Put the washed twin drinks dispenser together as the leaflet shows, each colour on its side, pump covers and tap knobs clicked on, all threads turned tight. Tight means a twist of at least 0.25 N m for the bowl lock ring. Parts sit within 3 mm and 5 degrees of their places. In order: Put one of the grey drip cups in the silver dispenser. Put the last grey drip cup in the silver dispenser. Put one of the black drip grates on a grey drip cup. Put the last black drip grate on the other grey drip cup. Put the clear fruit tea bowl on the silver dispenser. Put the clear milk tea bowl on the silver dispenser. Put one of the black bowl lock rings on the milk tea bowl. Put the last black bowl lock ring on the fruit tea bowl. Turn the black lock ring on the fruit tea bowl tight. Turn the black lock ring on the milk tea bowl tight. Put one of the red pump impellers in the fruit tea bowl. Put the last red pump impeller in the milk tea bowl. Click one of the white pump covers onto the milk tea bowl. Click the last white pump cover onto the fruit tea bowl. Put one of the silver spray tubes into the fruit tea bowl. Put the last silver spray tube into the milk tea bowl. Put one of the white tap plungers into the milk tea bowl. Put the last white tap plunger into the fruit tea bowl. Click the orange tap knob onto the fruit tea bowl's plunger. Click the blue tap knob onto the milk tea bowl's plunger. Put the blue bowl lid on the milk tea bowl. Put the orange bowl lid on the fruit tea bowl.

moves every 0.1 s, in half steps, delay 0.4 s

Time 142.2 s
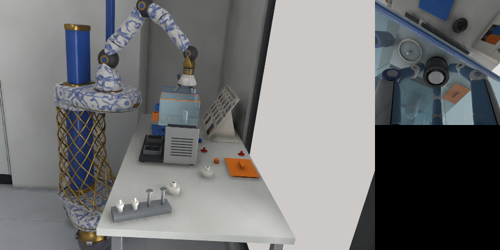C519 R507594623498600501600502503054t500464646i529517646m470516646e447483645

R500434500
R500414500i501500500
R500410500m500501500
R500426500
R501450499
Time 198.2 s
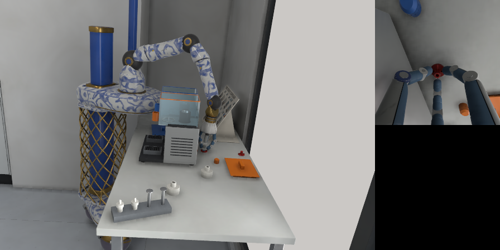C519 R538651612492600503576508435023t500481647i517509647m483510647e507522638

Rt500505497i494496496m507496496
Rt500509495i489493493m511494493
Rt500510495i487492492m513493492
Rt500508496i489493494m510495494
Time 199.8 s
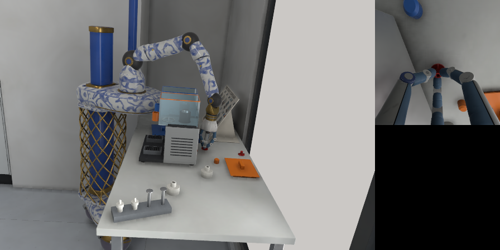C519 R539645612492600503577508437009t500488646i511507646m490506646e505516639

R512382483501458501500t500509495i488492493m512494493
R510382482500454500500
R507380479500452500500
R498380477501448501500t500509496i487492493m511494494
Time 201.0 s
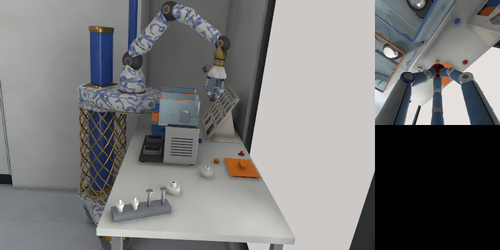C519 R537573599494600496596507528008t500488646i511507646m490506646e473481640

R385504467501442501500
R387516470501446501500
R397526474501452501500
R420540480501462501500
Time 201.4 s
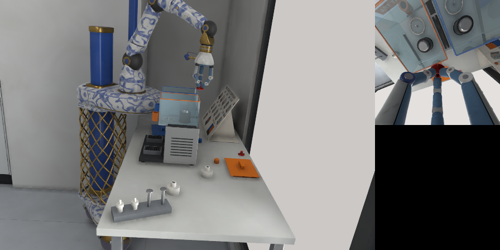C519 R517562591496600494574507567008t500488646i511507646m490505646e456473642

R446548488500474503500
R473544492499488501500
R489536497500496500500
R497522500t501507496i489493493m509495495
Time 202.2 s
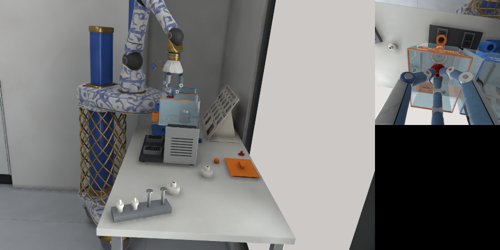C519 R488576584499600494535506593008t500488646i511507646m490505646e447471642

hold
hold
R500506500501500499500
R501518499504500499500
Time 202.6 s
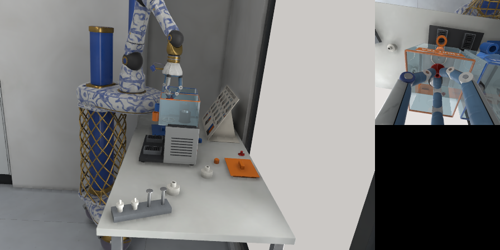C519 R488577583498600493535507593009t500488646i511506646m490505646e447471641

R500540497506500500500
R499562499e534516472
R497570500503500500500e537518472
R497562500t501507497i490493494m508496496
R499542499t501508496i489493493m510495495
R500520500t501510495i487492492m511494494
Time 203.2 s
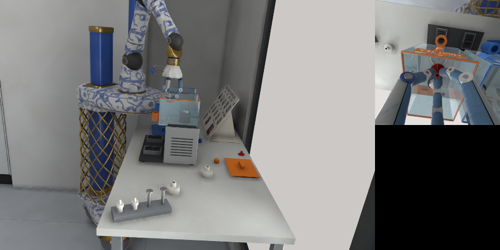C519 R488583583498600496535504594009t500488646i511506646m490505646e452473637

R500512500t501510495
R500510500
R503508500t501508496i490493494m509496495
R503506500t501506497i491494495m507497497
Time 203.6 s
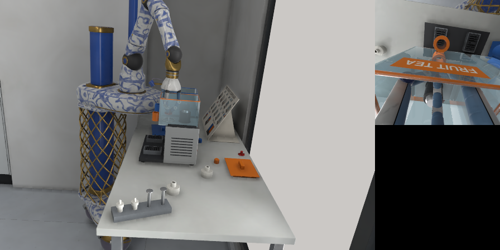C519 R488595583498600497535503594008t500488646i511506646m490505646e456476633

R500506500t501506497
Rt501506497
R499502501t501506497m507496496
hold
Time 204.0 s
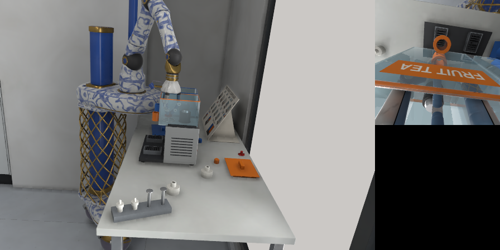C519 R488597583498600497535503594008t500488646i511506646m490505646e457477631

hold
Rt501507497
Rt501507497
R500504500t501506497
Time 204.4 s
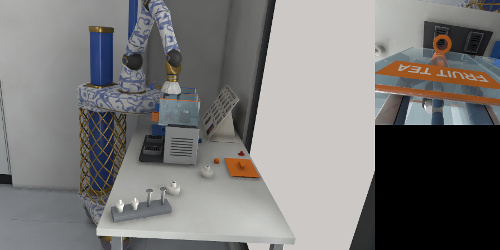C519 R488598583499600497535503594009t500487646i511506646m490505646e458477631

R500506500500500503500t501506497
R500510500500500506500
R500512500498498507500
R500512500500500506500t501507497i491493494m508497496
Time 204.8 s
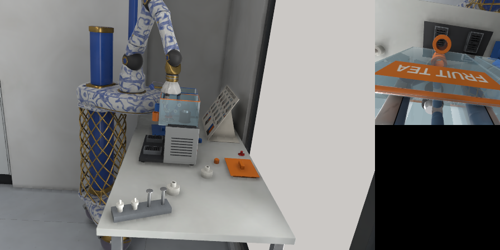C519 R488598583499600497535503594009t500487646i511506646m490505646e458477631

R500508500t501508496i490493493m509496495
R499502499500500503500t501509495i488492492m511495494
Rt501508496i490493493m509496495
Rt501507497i491493495m507497497
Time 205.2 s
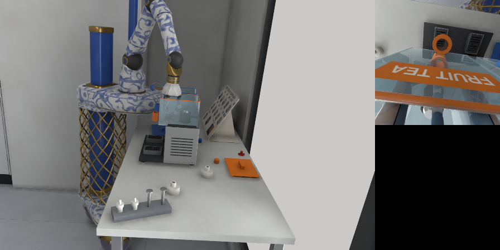C519 R489600583495600497534505594009t500487646i511506646m489505646e461478630

R499500501t501508497i490493494m509496496
Rt501506497i492494495m507496496
Rt500502499i497498499m503499499
Rt500499500i501500500m500501500
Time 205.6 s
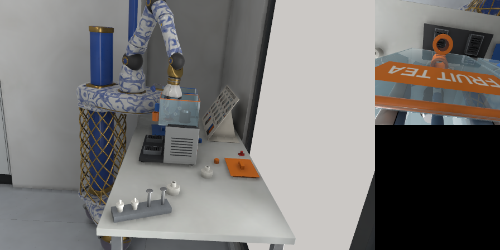C519 R489601583493600497534505594008t500488646i511506646m490505646e461479630

Rt500499500i501501500m499501500
Rt500498499i502501499m499501499
Rt500498499i502501499m498501499
Rt500497500i502501500m498501500
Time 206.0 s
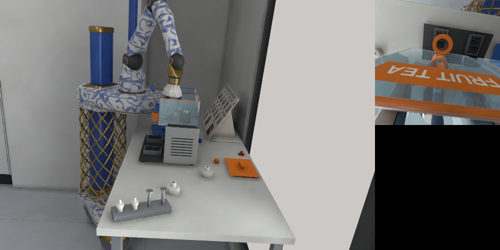C519 R489601583493600497535505594010t500487646i511507646m489506646e461479630

Rt500498500m498501500
R500498500i502501501m498502501
R500490500t500498501m498502501
R500478500
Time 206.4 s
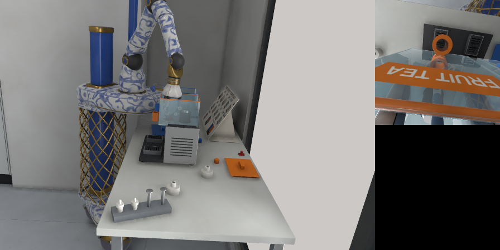C519 R488601583493600497535505594014t500484645i513508645m487507645e461479630

R500454500
R500432500m499501500
R501414499
R501408499i501500500
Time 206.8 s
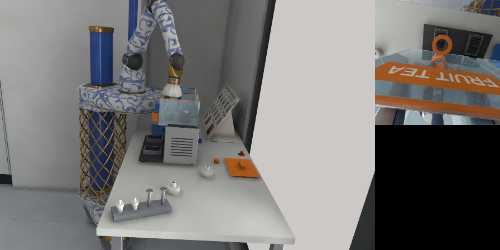C519 R488600583493600497534505594019t500482646i515509646m485509646e460478631

R500412500
R500422500
R501446499
R501470499
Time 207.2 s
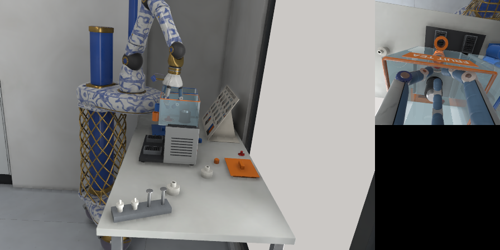C519 R488584583493600496534506594021t500481647i515509646m484509646e452473638

R500488500
R500496500
hold
hold
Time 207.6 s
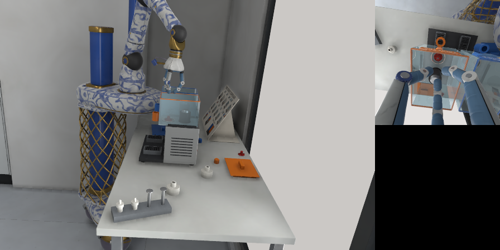C519 R488570583493600496535506594021t500481647i516509646m484510646e447471642

hold
R507498502t500494500i505503500m495503500
R518496505501502499500t500489500i510506500m490505500
R544492511500504497500t500484500i514508500m486508500
R569488517500508497500t500483500i515509500m484509500
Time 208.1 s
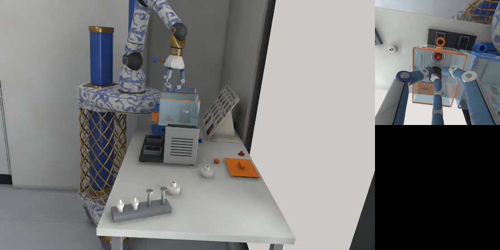C519 R488569583493600497534506594021t500481647i516509646m484510646e447471642

R594488523500510497500t500486500i513508500m487507500
R610492525500512494500i508505500
R615500527500514492500
R617508529499514490500
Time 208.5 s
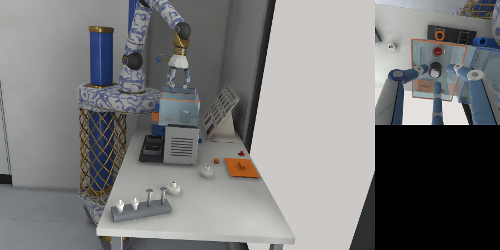C519 R497567585494600497538505592053t500465647i529517646m471517646e451472642

R611526529500514489500
R606542526500514486500
R597562523499514484500
R589576523497514483500
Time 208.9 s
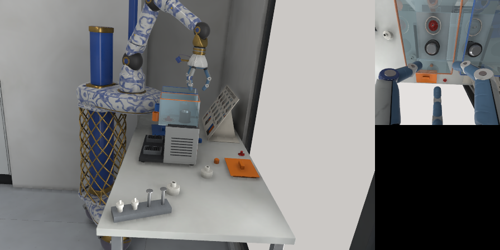C519 R522567592499600497547503588070t500457647i537521646m463521646e462476639

R583586523497514483500
R579590521496514484500
R575594520496514484500e562550504
R573596518496514484500
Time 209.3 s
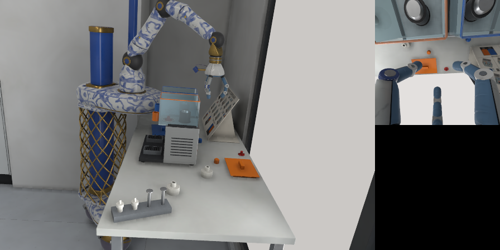C519 R544579597508600497556498583070t500457647i537521646m463521646e475484637

R573596518496514487500
R575598520496514487500
R573596518495514489500
R569590517496514490500
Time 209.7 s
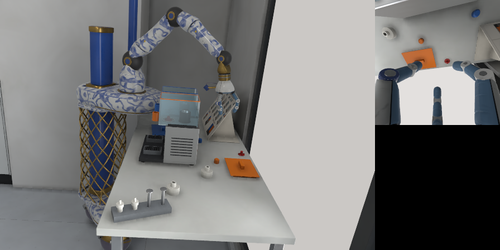C519 R561599602517598494564494577070t500457647i537521646m463521646e489495637

R565584515497512491500
R558574514497510494500
R544556511499508496500
R528538506
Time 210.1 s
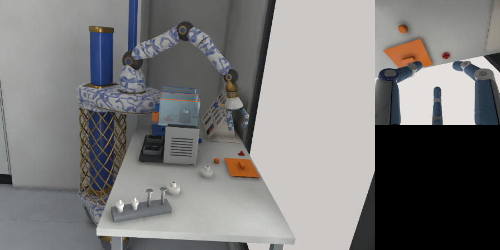C519 R577619606523597490571491570070t500457647i537521646m463521646e502512639

R516520502497502497500
R506508500499502499500
R503502500
hold
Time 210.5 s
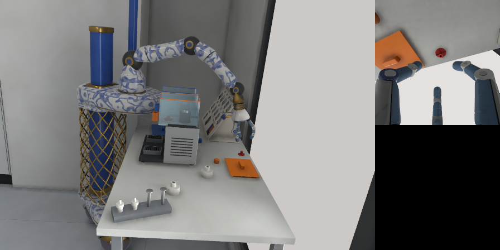C519 R587632609524596488575489565070t500457647i537521646m463521646e509527641

hold
hold
hold
R499510501t500506500i495497500m505498500
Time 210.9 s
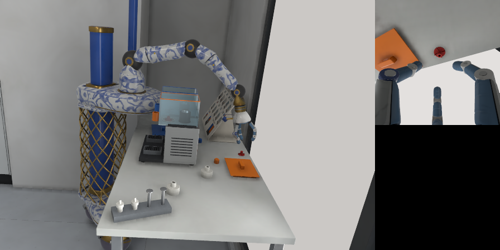C519 R588633609525596487576489565070t500457647i537521646m463521646e510528641

R497524503t500512500i491495500m510495500
R499546504t500513500i490494500m510494500
R500562506t500513500i490494500m510494500
R497564506t500513500i490494500m510494500
R499550504t500513500i490494500m510494500
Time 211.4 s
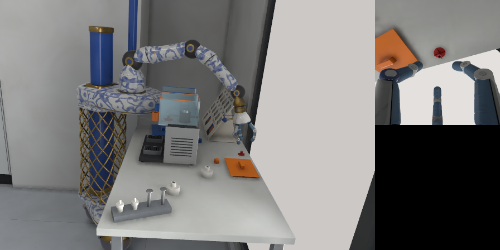C519 R588636609525596487576489565060t500462647i533519647m467519646e510530641

R499532501t500513500i490494500m510494500
R500518500t500506500i489494500m511494500
Rt500506500i493496500m506496500
Rt500504498i497498498m504498498
